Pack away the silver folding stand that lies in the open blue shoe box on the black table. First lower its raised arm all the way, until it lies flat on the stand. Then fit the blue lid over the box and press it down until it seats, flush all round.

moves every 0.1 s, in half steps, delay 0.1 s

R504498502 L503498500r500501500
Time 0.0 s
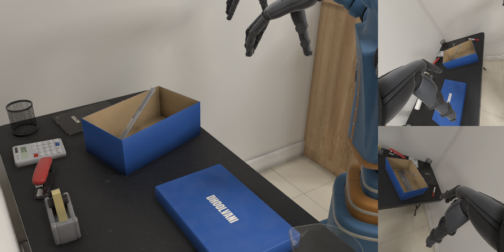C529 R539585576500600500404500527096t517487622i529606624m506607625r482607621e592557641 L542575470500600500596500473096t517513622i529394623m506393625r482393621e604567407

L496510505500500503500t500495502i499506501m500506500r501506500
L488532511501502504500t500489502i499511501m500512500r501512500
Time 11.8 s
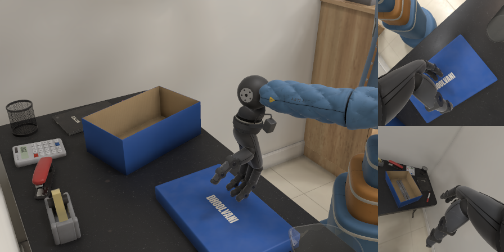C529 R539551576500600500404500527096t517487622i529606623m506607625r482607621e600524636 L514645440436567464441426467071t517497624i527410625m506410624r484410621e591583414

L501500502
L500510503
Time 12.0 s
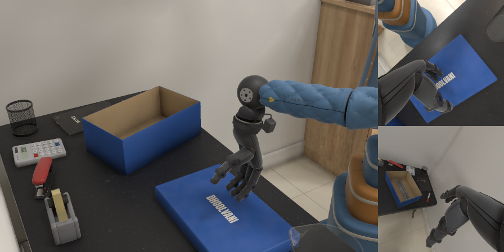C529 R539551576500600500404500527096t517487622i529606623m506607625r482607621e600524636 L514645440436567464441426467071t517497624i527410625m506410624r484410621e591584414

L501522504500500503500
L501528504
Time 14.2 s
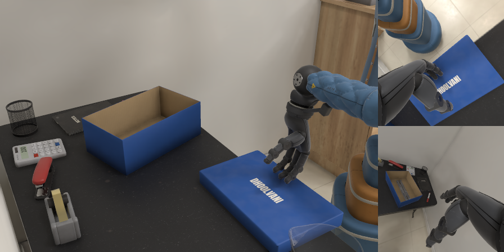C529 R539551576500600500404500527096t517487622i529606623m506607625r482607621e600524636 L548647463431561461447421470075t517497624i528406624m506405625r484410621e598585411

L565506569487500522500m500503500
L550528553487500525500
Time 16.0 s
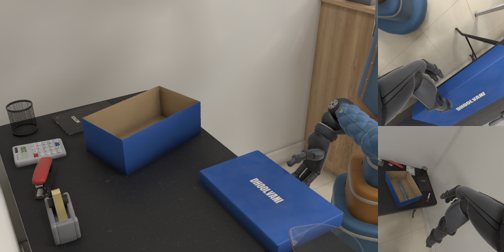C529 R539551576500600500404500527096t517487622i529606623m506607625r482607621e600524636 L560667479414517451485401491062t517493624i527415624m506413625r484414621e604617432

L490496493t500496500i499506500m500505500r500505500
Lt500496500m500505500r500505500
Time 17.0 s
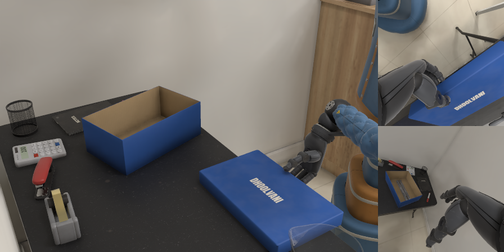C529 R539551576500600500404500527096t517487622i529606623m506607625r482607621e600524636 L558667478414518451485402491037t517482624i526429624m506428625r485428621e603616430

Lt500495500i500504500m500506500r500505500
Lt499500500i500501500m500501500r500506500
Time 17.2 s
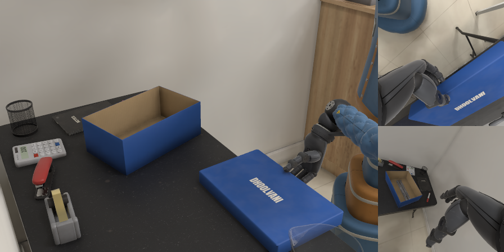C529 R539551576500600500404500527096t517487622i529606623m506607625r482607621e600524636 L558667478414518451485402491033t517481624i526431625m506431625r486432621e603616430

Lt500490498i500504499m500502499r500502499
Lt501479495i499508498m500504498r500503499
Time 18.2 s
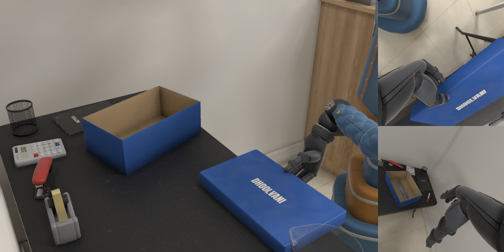C529 R539551576500600500404500527096t517487622i529606623m506607625r482607621e600524636 L558667478414518451485402491029t517478623i525432624m506432625r486434621e603616430

L504494502509500486500
L504492502510500483500
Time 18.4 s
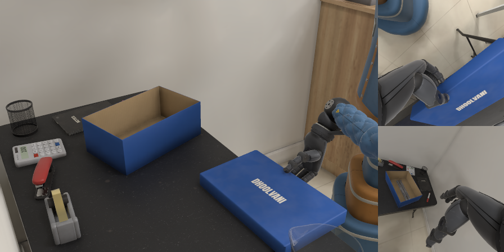C529 R539551576500600500404500527096t517487622i529606623m506607625r482607621e600524636 L558667478415522452481403489029t517478623i525432624m506432625r486434621e603615430

L505492504510500483500
L504492502511500484500t502476493i499514496m500510497r500502499
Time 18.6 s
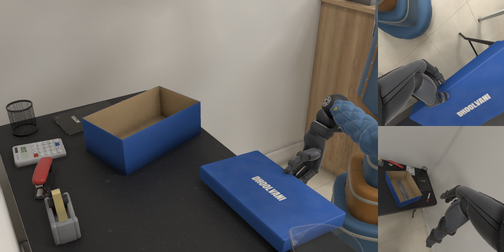C529 R539551576500600500404500527096t517487622i529606623m506607625r482607621e600524636 L558666478417530453474405485024t517473623i525434624m506432625r486436620e602614429

L503492500509500486500
L504494502506500491500
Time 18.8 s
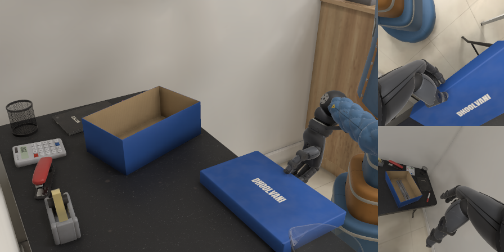C529 R539551576500600500404500527096t517487622i529606623m506607625r482607621e600524636 L559666478419537454468407481024t517473623i525434624m506431625r486437620e602612427

L504496502502500496500t503478493m500512496
L503492500
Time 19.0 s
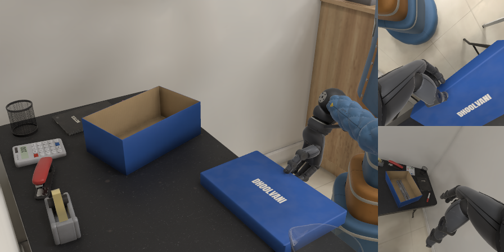C529 R539551576500600500404500527096t517487622i529606623m506607625r482607621e600524636 L559666479420540455466408479023t517473623i525434625m506431626r486438620e601611426

L500482500
L491464494
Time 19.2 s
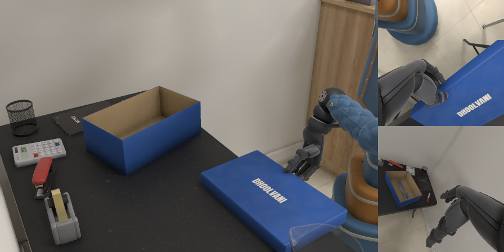C529 R539551576500600500404500527096t517487622i529606623m506607625r482607621e600524636 L559665479420540455465408480023t517473623i525434625m506431626r486438620e601611426

L483446490
L474430485
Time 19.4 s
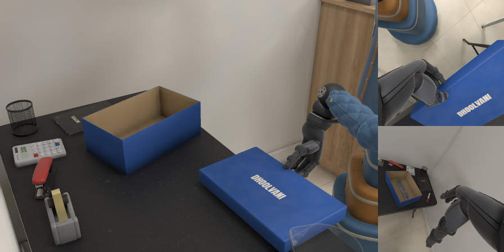C529 R539551576500600500404500527096t517487622i529606623m506607625r482607621e600524636 L557660478420540455465409479023t517473623i525434625m506431626r486438620e600609425

L466422478
L462420476
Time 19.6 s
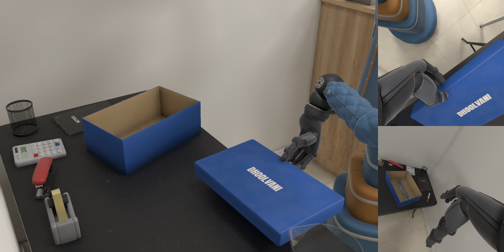C529 R539551576500600500404500527096t517487622i529606623m506607625r482607621e600524636 L554652476420540455465409479023t517473623i525434625m506431626r486438620e598606423

L462422479
L463422478
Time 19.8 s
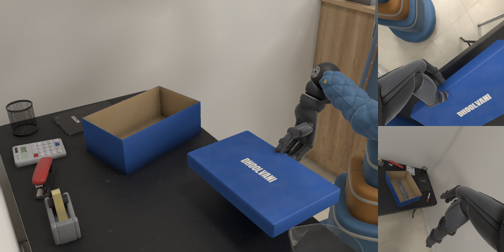C529 R539551576500600500404500527096t517487622i529606623m506607625r482607621e600524636 L550644473420541455465409479023t517473623i525434625m506431626r486438620e596601421

L464424479
L474440485
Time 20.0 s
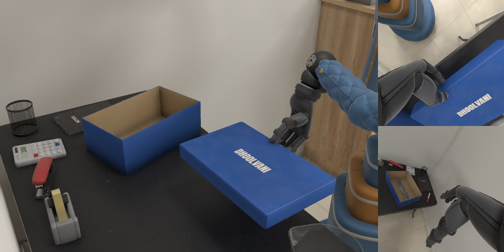C529 R539551576500600500404500527096t517487622i529606623m506607625r482607621e600524636 L545636471420541455465409479023t517473623i525434625m506431626r486438620e594596419

L484460489
L494478495
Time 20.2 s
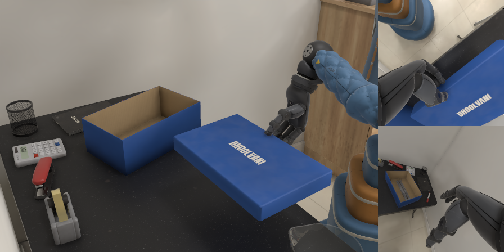C529 R539551576500600500404500527096t517487622i529606623m506607625r482607621e600524636 L542630469420541455465409479023t517473623i525434625m506431626r486438620e592593418

hold
hold
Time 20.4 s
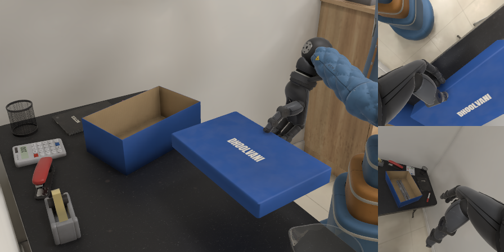C529 R539551576500600500404500527096t517487622i529606623m506607625r482607621e600524636 L542628469420540455465409479023t517473623i525434625m506431626r486438620e592591417

L501498502498500501500
hold
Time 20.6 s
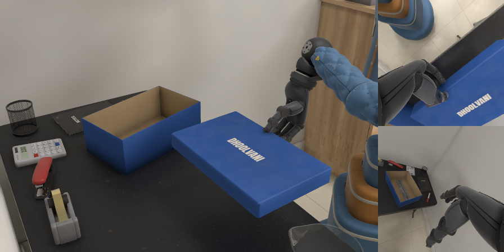C529 R539551576500600500404500527096t517487622i529606623m506607625r482607621e600524636 L542628469420540455465408480023t517473623i525434625m506431626r486438620e592591417

L500496503498502501500
L491490512500508500500
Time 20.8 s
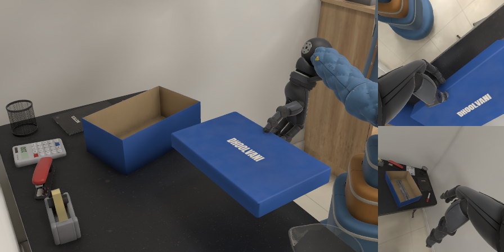C529 R539551576500600500404500527096t517487622i529606623m506607625r482607621e600524636 L541628469420540455465408480023t517473623i525434625m506431626r486438620e591591418

L477482523500518500500
L461470537501532502500
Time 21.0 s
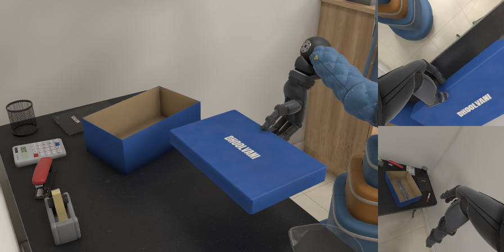C529 R539551576500600500404500527096t517487622i529606623m506607625r482607621e600524636 L540627470418540458464408481023t517473623i525434625m506431626r486438620e591591418

L446462551501542502500
L438458554498546501500t504478493i499515495m500513495
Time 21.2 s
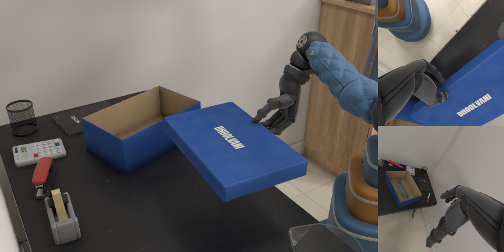C529 R539551576500600500404500527096t517487622i529606623m506607625r482607621e600524636 L534624475413540471462408486023t517473623i525434625m506431626r486438620e589591419

L437458555498546501500
L435458557501546502500
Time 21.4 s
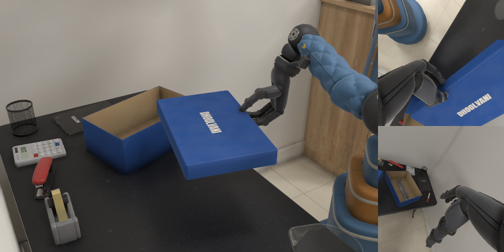C529 R539551576500600500404500527096t517487622i529606623m506607625r482607621e600524636 L526620482409540486461408493023t517473623i525434625m506432626r486438620e585590421

L434458555501548502500
L434460555498548501500
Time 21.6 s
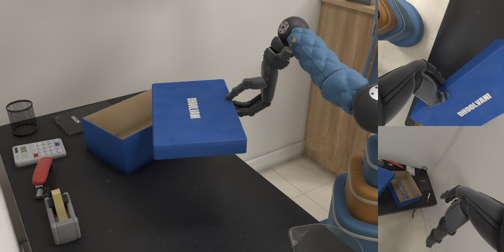C529 R539551576500600500404500527096t517487622i529606623m506607625r482607621e600524636 L519616489408540503460408500023t517473623i525434625m506432626r486438620e582589424

L433464558498546501500
L432472559497542500500
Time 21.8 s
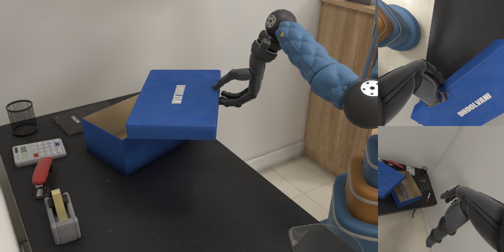C529 R539551576500600500404500527096t517487622i529606623m506607625r482607621e600524636 L511612496410540519461408508023t517473623i525434625m506432626r486438620e578588427

L430476560497542500500
L430478560496542501500
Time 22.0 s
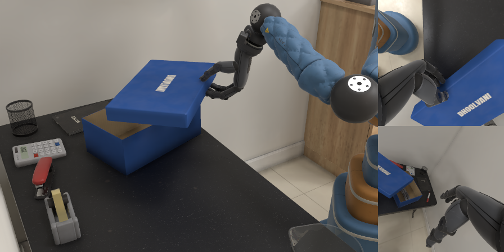C529 R539551576500600500404500527096t517487622i529606623m506607625r482607621e600524636 L503609503415541532461409515023t517473623i525434625m506432626r486438620e573588432

L430478560496540501500
L429478559496540498500
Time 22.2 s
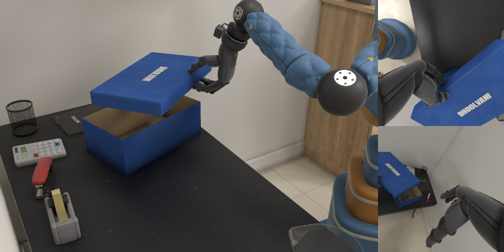C529 R539551576500600500404500527096t517487622i529606623m506607625r482607621e600524636 L495607510421542545464409522023t517473623i525434625m506432626r486438620e568587438

L435480557496538498500
L459484541498526501500e470472543
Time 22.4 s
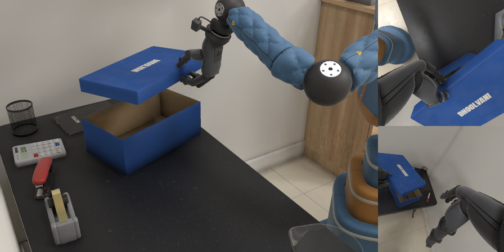C529 R539551576500600500404500527096t517487622i529606623m506607625r482607621e600524636 L487605517430544556467410528023t517473623i525434625m506432626r486438620e563585445

L483490520498514501500e483462510
L492492513498510501500e486444495
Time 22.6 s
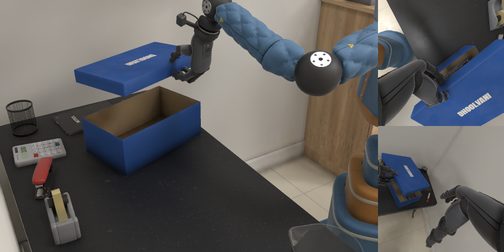C529 R539551576500600500404500527096t517487622i529606623m506607625r482607621e600524636 L483604522435544562470410532023t517473623i525434625m506432626r486438620e559579450

L493494518498510501500e485424494
L490494507e486412495
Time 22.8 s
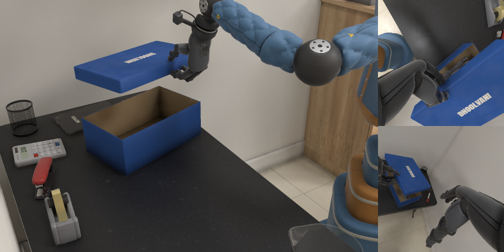C529 R540551576500600500404500527096t517487622i529606623m506607625r482607621e601524636 L482604523437544564471410533023t517473623i525434625m506432626r486438620e558576449

L494496495500500500500e495438494
L498496491e499476498
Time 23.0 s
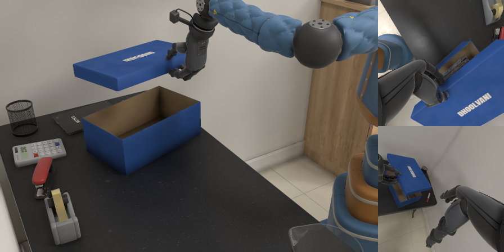C529 R539551576500600500404500527096t517487622i529606623m506607625r482607621e601524636 L481603523438544564471410534023t517473623i525434625m506432626r486438620e557566448

hold
hold
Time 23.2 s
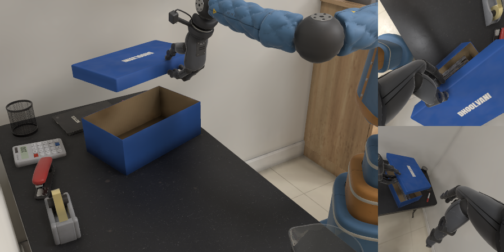C529 R539551576500600500404500527096t517487622i529606623m506607625r482607621e601524636 L481603523438544564471410534023t517473623i525434625m506432626r486438620e557563448

hold
hold
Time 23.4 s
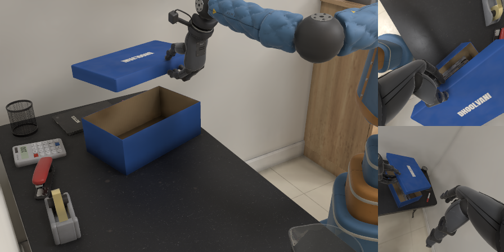C529 R539551576500600500404500527096t517487622i529606623m506607625r482607621e601524636 L481603523438544564471410534023t517473623i525434625m506432626r486438620e557563447

hold
L505498504
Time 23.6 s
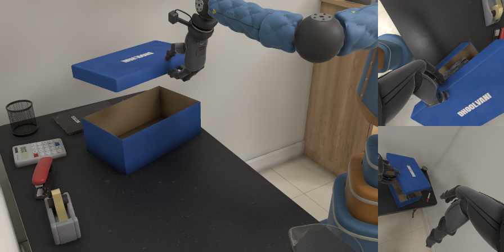C529 R539551576500600500404500527096t517487622i529606623m506607625r482607621e600524636 L481603523438544564471410534023t517473623i525434625m506432626r486438620e557563448

hold
L504496502
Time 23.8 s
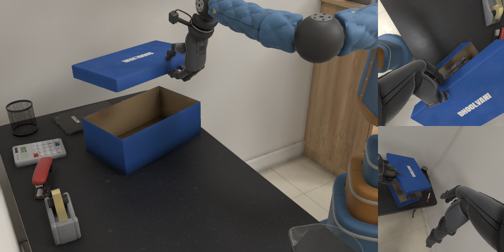C529 R539551576500600500404500527096t517487622i529606623m506607625r482607621e600524636 L481604523438544564471410534023t517473623i525434625m506432626r486438620e557563448

hold
hold
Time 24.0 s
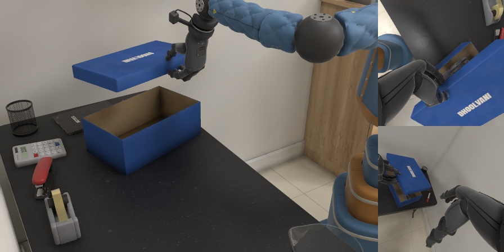C529 R539551576500600500404500527096t517487622i529606623m506607625r482607621e600524636 L481604523438545564471410534023t517473623i525434625m506432626r486438620e557563448

R501500502 L503500500
R501512502e494516499 L503512500e496530505
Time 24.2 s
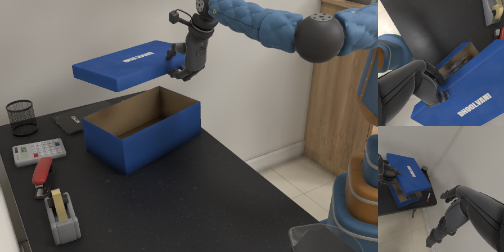C529 R539551576500600500404500527096t517487622i529606623m506607625r482607621e601524636 L481603523438544564471410534023t517473623i525434625m506432626r486438620e557563448

R501528502e491534502 L501528502t503479493m500513494e494558505
R500542503e488548504 L501544502e492574506
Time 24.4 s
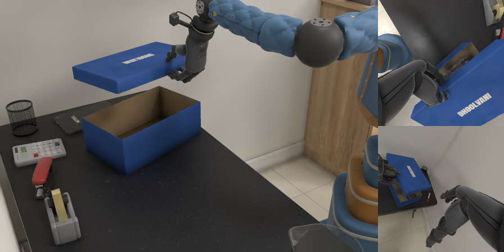C529 R539554576500600500404500527096t517487622i529606623m506607625r482607621e600525636 L481606523438545564471411534023t517473623i525434625m506432626r486438620e557565448

R500548503e486550505 L501548502500500500500e494574505
R503546500499500498500e486546505 L503544500e494566505
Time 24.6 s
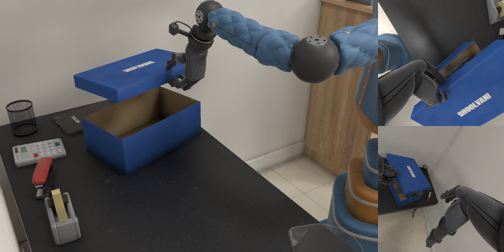C529 R539559576500600500404500527096t517487622i529606623m506607625r482607621e599530637 L481612523438545564471411534023t518473623i525434625m506432625r486438620e556573448

R506536501e490540503 L503534500e492556503
R506532501e490540503 L503532500e491554502
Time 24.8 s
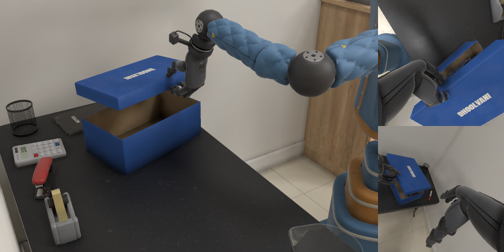C529 R539565576501600500404501527096t517487622i529606623m506607625r482607621e598535638 L481617523438545564471411534023t518473623i525434625m506432625r486438620e556581448

R503538500e485546504 L503538500e491558502
R503540500e485546504 L503538500e492558503
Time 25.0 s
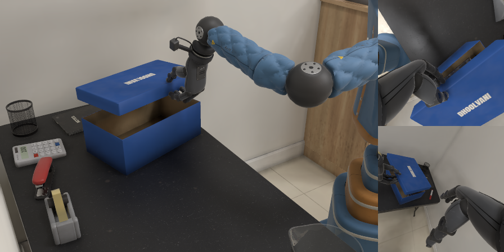C529 R539569576501600500404501527096t517487622i529606623m506607625r482607621e597539638 L481621523438545564471411534023t518473623i525434625m506432625r486438620e555587448

R504532502e488538504 L503530500e492554503
R506524501501500502500e490534503 L504522502e491550502
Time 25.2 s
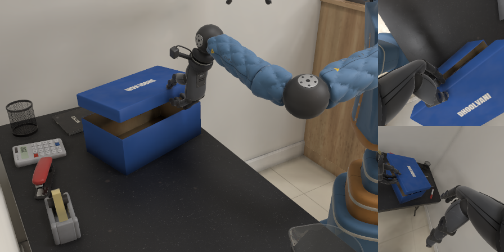C529 R539573576501600500404501527096t517487622i529606623m506607625r482607621e595544639 L481626523438545564471411534023t518473623i525434625m506432625r486438620e554593447

R507514500e490530500 L506514501e490544503
L503500500501500502500e494524505
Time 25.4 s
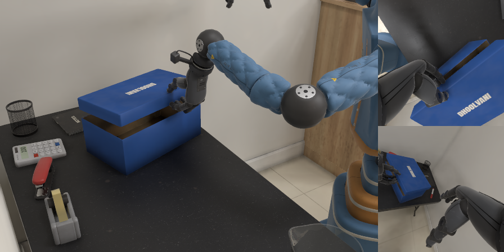C529 R539576576500600500404500527096t517487622i529606623m506607625r482607621e594548639 L481629523438545564471411534023t518473623i525434625m506432625r486438620e554599447

hold
hold
